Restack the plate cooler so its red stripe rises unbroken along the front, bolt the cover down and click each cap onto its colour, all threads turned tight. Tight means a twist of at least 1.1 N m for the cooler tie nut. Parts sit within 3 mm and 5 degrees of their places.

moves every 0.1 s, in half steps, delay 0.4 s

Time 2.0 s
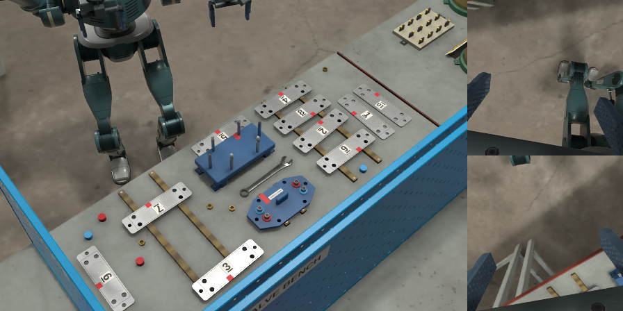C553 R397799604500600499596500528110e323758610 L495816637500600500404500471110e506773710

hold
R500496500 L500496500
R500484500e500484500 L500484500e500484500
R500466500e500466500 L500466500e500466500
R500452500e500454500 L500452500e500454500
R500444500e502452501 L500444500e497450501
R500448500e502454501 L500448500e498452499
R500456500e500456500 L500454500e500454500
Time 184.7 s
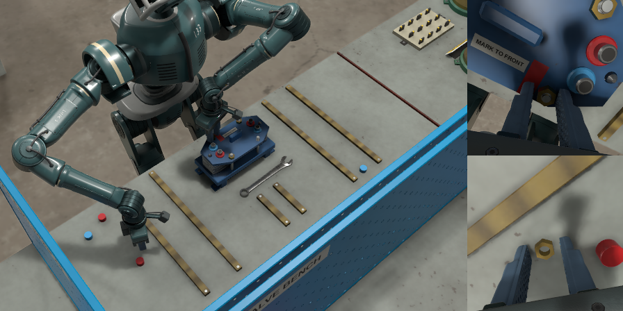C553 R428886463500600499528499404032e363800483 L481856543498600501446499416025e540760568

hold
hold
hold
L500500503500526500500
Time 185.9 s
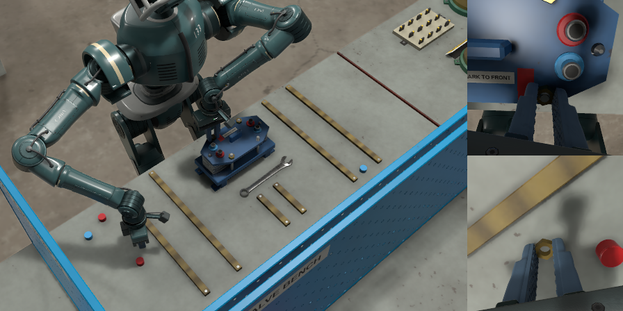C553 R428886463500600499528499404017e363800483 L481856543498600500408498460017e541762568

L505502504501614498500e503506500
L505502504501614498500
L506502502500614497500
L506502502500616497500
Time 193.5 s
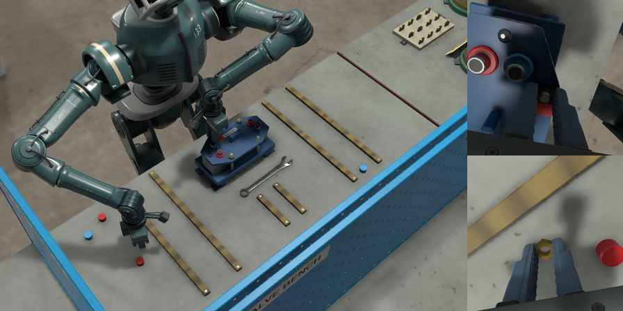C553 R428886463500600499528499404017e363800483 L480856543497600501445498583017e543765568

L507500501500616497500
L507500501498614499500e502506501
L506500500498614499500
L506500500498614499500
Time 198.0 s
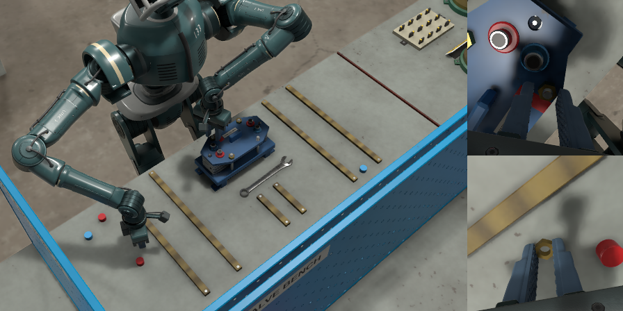C553 R428886463500600499528499404017e363800483 L481855543498600501408498539025e541760568

L502504501500386500500
L500502500500410500500e484484500
L500502500500454500500
hold
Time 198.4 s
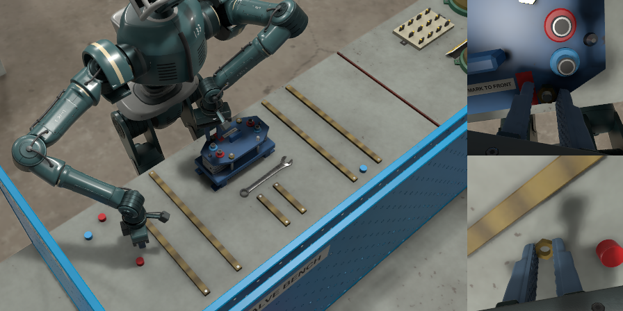C553 R428886463500600499528499404017e363800483 L481856543498600501408498461025e537756568

hold
L501500498500500500475
hold
hold
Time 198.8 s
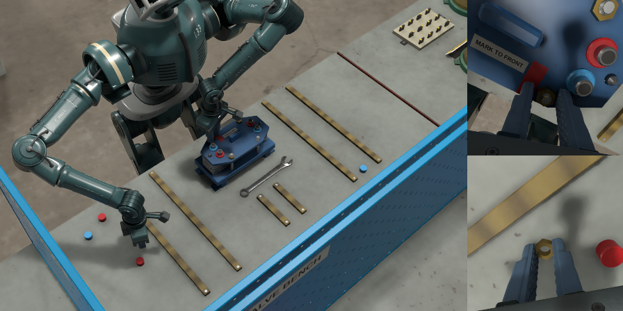C553 R428886463500600499528499404017e363800483 L481857543498600501447500415025e534753567

hold
hold
hold
L502500501500524500500
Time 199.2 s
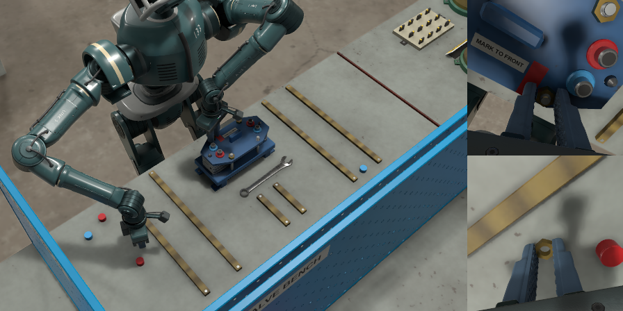C553 R428886463500600499528499404017e363800483 L481857543498600501447499415018e534753567

L502500501500568500500
L500500503500600500500e516516500
L502500504500614500500
L502500504500616500500
L503500505501616498500e514518502
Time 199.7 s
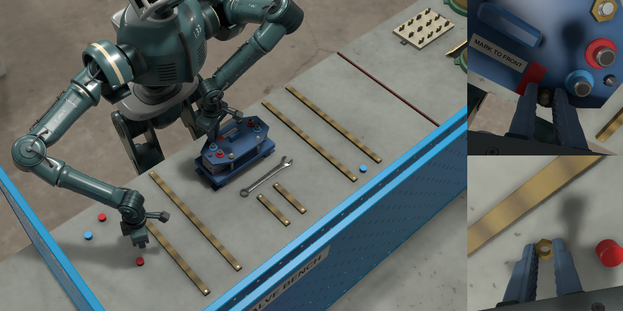C553 R428886463500600499528499404017e363800483 L481857543498600501443499418017e535754567

L503500505501616498500
L506500505501614498500
L506500505501616498500e510514501
L507500504500616497500e507510501
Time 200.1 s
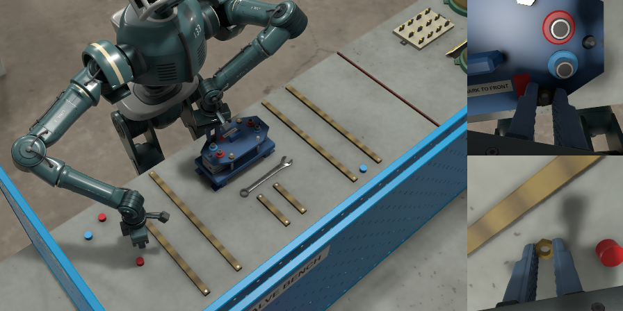C553 R428886462500600499528499404017e363800483 L481857543497600500403497478017e538758567

L509502505500614497500e507510501
L510502503500616497500e509512502
L510502503500616497500e509514502
L512502502498616496500e504512501
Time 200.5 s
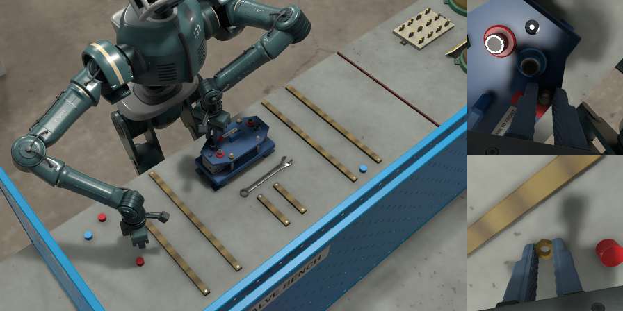C553 R428886463500600499528499404017e363800483 L480857543497600500417497555017e541762567

L510502501498616496500e504508501
L511502499498616496500e504508501
L510502498498616496500e507508501
L510502498498616496500e506508500
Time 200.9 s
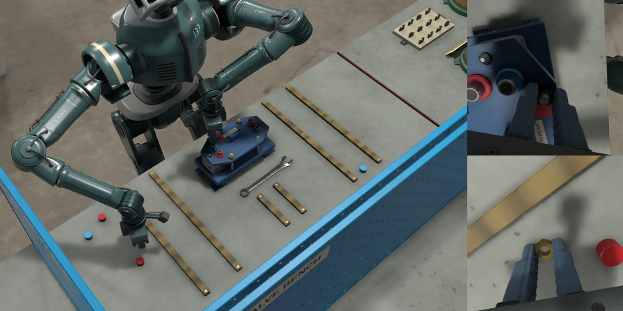C553 R428886463500600499528499404017e363800483 L480857543496600501482498598017e543764568

L510502495497616497500e504508501
L510502495498616499500e506508502
L508502494498618499500e506508502
L507502495497618500500e506510502
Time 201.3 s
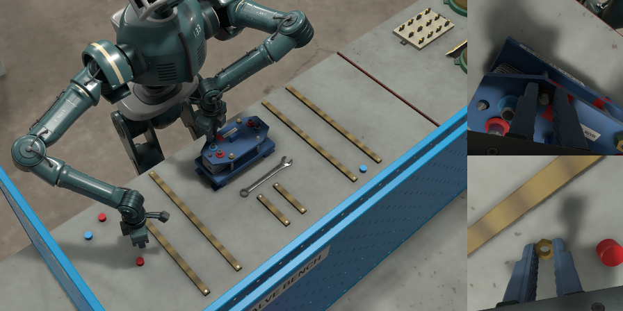C553 R428886463500600499528499404017e363800483 L480857544497600501558501581017e544767568

L505502494497618500500e504508501
L504502495498618499500e503506500
L504502498498618499500
L506502500498618499500
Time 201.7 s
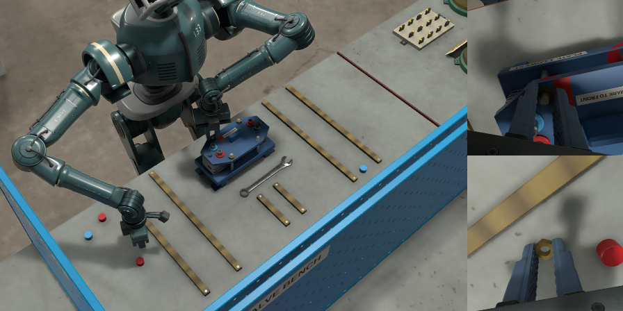C553 R428886463500600499528499404017e363800483 L481857544497600502599502514017e545768568

L504502498498594499500
L503500497500550500500
L501500498
hold
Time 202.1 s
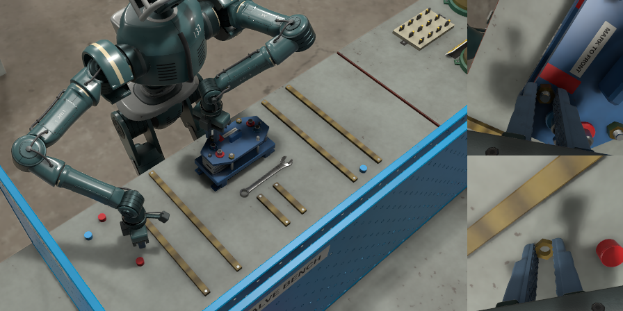C553 R428886463500600499528499404017e363800483 L481857543498600501579503438019e545770568

hold
L501500498498504499510
L501500498498504499504
R503490503 L501496498e497490500
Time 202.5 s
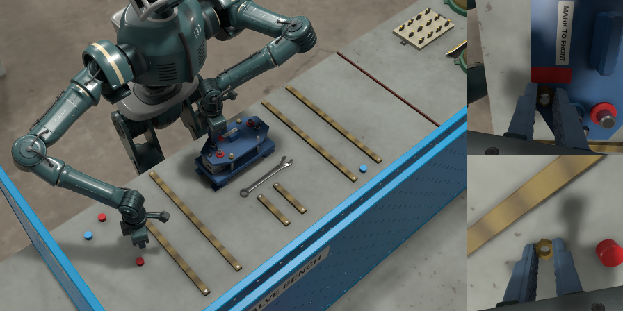C553 R428886463500600499528499404017e363800483 L481857543497600501548502412018e546772568

R506470505500498500500 L501492498
R517454514500490500500 L503476500500500500500
R532448527500476500500 L506454500500494500500
R544450537500468500500 L518440507500482500500
R550458543500464500500 L538440511500472500500
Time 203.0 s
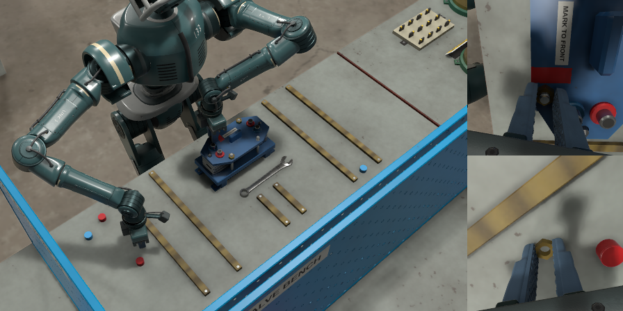C553 R428886463500600499528499404017e363800483 L481857543498600501548502412018e546771568

R555464546500462500500 L562446516500464500530e540466570
R558468546500462500500 L584460518500462500500e550478587
R558470546500464500500 L598476523500462500500e551488598
R558472549502464501500 L603486524500462500500e548502601
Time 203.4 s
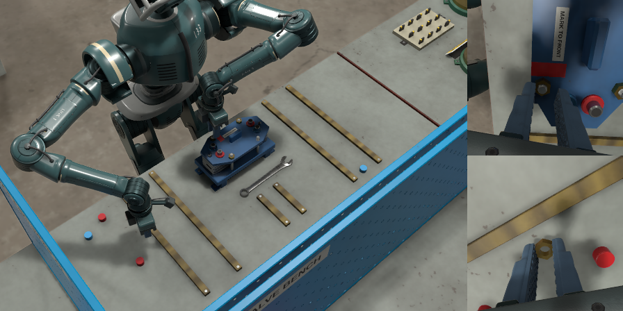C553 R434876468500600499541499409017e364798482 L483849544498600500553502415022e548767572

R558470549500464500500 L602492525501460498500e543510599
R558472549501464498500 L597498524501460498500e533514591
R558472549501462498500 L593500523500460500500e526514587
R558472549500462500500 L593502523500462500500e520516582
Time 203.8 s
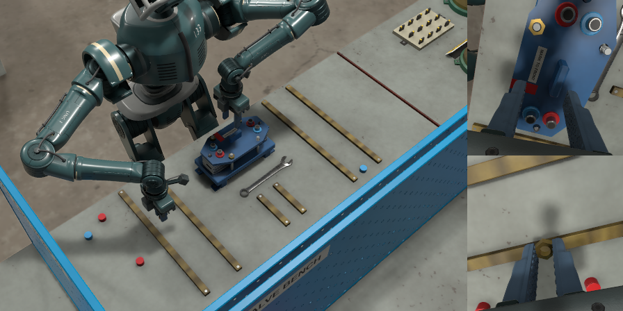C553 R446869477500600499564499423017e372799478 L499841547498600500573501432045e558762589

R558474549500464500500 L592502525501460498500
R558474549500464500500 L592502525501460498500
R557474548500464500500 L593502523501460498500
R558474549500464500500 L591502522500462500500
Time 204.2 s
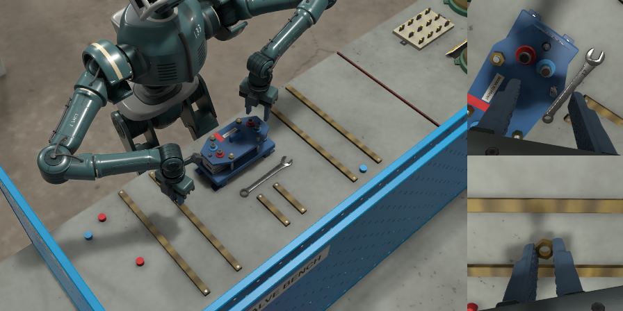C553 R458863487500600499582499443017e385800474 L519840552498600499590502455052e565764609

R558474549500462500500 L591502522500462500500e499516554
R558474549500462500500 L591504522500462500500e497512547
R557474550500464500500 L593506523501460498500
R557476550501464498500 L590508524501460498500
